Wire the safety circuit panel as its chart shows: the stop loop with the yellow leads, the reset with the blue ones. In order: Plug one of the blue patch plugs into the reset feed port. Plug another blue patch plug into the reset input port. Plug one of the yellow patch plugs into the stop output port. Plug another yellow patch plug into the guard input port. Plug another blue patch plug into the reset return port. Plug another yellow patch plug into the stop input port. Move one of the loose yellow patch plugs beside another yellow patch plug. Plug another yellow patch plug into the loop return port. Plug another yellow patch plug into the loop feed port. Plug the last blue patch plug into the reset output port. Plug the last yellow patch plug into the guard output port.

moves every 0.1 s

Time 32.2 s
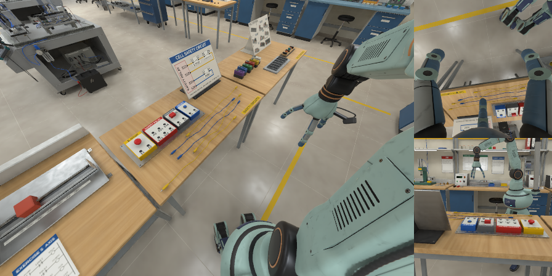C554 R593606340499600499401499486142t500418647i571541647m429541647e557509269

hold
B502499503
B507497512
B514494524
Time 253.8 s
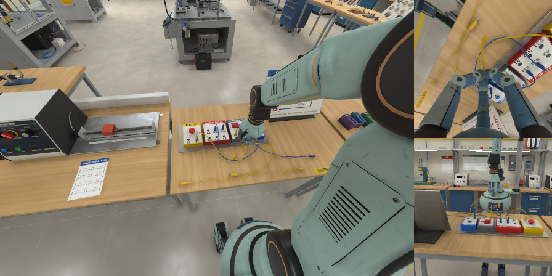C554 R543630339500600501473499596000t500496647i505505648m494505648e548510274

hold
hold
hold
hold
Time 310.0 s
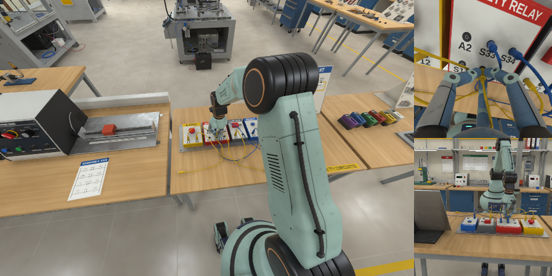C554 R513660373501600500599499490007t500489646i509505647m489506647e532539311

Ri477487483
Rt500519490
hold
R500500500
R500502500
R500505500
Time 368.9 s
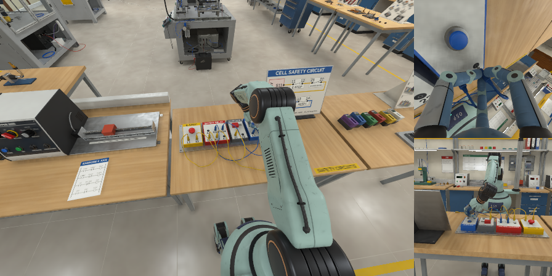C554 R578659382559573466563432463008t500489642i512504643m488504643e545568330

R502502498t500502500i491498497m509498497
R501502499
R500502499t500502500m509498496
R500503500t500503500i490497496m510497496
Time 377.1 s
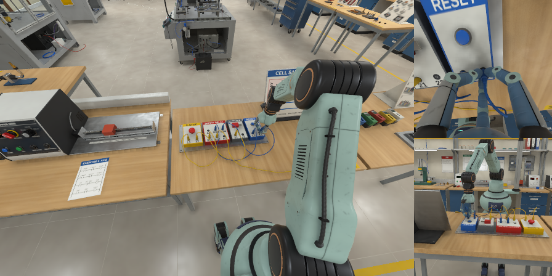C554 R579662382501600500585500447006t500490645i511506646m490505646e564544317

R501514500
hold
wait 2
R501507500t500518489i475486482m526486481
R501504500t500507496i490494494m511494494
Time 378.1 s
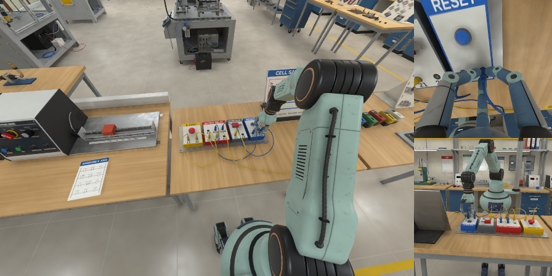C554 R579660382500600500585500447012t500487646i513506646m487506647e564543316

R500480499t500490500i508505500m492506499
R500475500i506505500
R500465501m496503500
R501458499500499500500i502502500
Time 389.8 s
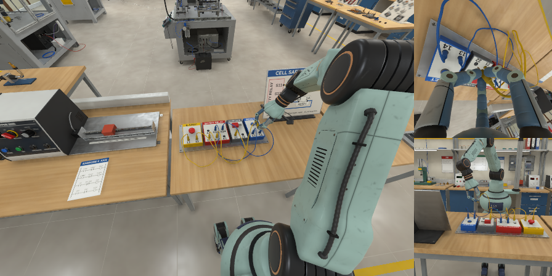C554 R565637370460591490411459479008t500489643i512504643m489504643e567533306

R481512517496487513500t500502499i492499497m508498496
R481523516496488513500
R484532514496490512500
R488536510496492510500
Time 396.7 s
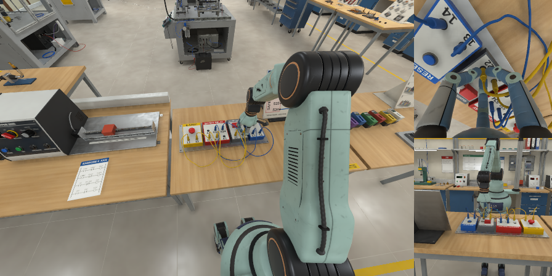C554 R553659378500600500413500451010t500488648i511507647m488507648e551539313

Rt500502499i498499499m503498499
Rt500512494i487492492m515491491
Rt500521489i477487484m525485483
Rt500520488i477487483m525485482
Rt500519489i477487484
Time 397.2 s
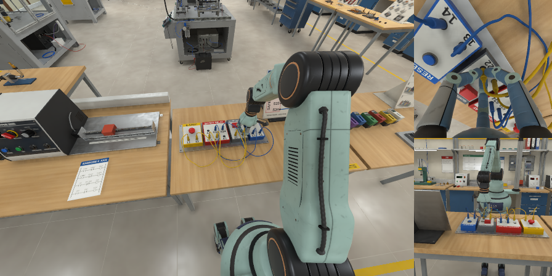C554 R553660378500600500413500451007t500490647i510506646m490507647e551539313

Rm524485483
R500502500
R500505500
R500507499t500520488i476486483m525484481
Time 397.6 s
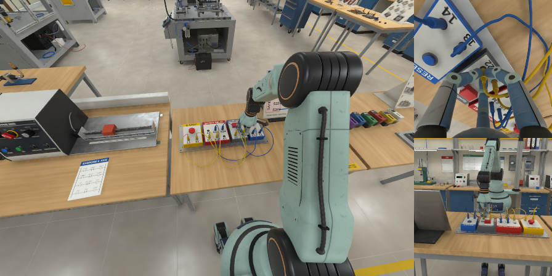C554 R553660378500600500413500451007t500490646i510506646m490507647e551539314

R500509499t500522486i474485480m528483478
R500510499t500524484i471483477m530482475
R500511499t500525484i470483476m531481474
R500512500
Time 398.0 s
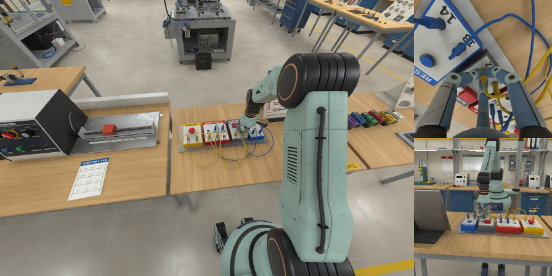C554 R553662378500600500413500451006t500491646i510505646m490507647e551540314

R500512499
hold
hold
R500508499499500499500i471484477m531481475
R500505499t500518489i478487484m523485483
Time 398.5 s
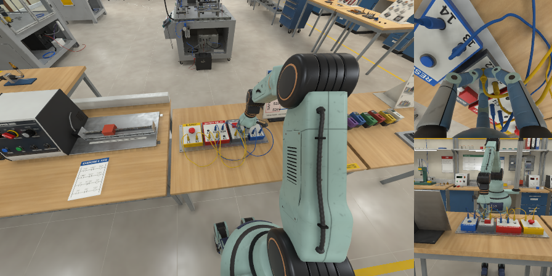C554 R553662378500600501413500451006t500491646i510505646m490507646e551540315

R500502499t500502497i494497496m507495495
R500499499t500494500i504502500m497501499
R500493499t500487500i510506501m490505500
R500486499t500491500i508505501m493503500
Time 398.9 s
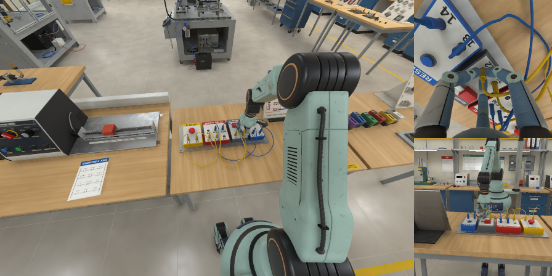C554 R553660378500600500413500451015t500484646i513507646m486508646e551539313

R500480500t500491500i509506501m492505500
R500475500m495503500
R500466500500501500500i503502500m497502500
R500459498501502501500t500495500i504503500m495503500
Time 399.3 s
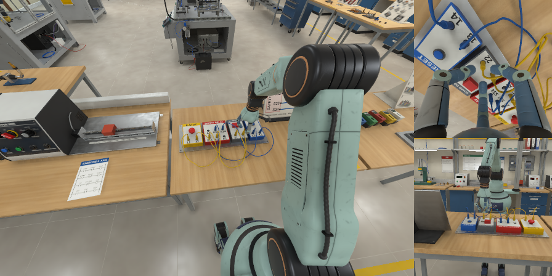C554 R553649377500600500413500452033t500476646i521512647m479512646e551533308

R499454493503508504500
R498454486505514508500t500494500i505503500m495503500
R498465481507519510500t500494500i506503500m495503500
R497478478510522511500t500494500i506503500m495503500
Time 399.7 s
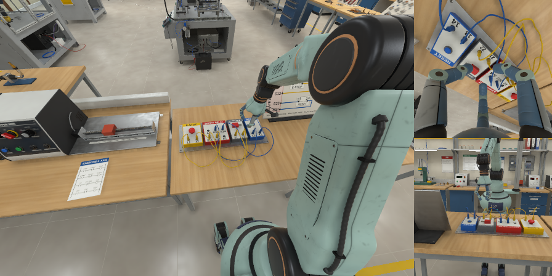C554 R552631373491599509405495469045t500469646i526515647m474515646e552521295

R496485476512523511500t500493500i507504500m493504500
R495487475513524511500t500494500
R495487475514524509500t500492500i507504500m493504500
R495488475515523507500
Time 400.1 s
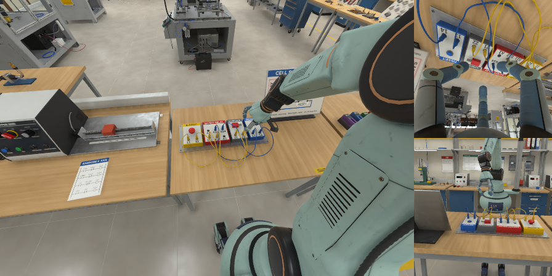C554 R550625363484593533402483501061t500461646i533519647m467519646e552511276

R495489477514520505500t500492500i507504500m493504500
R496491480512517503500
R497494485509513502500t500495500i505503500m495503500
R498496490506509501500
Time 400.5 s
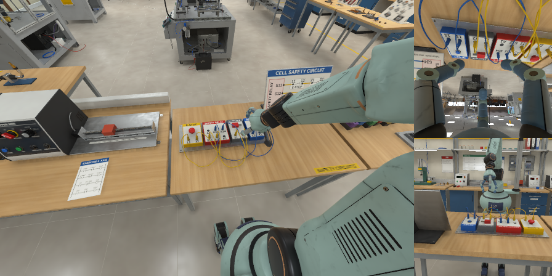C554 R548621355490584553406475523076t500454646i540523647m460523646e550507260

R499498495
R499500498501501500500
R500500500
hold
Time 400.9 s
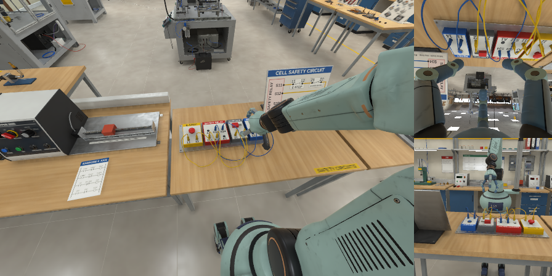C554 R548620353492583556407474526079t500452646i541524647m459524646e549506258

hold
hold
hold
hold
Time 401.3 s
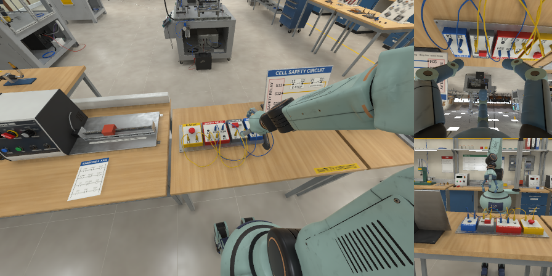C554 R548620354492583556407474526079t500452646i541524647m459524646e549506258

hold
hold
hold
hold
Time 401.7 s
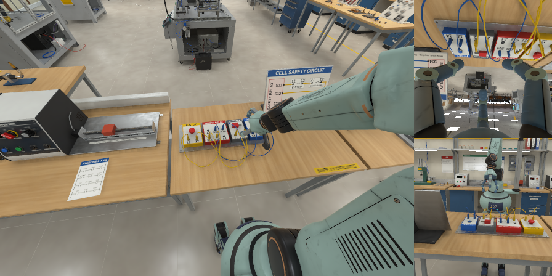C554 R548620354492583556407474526079t500452646i541524647m459524646e549506258

done
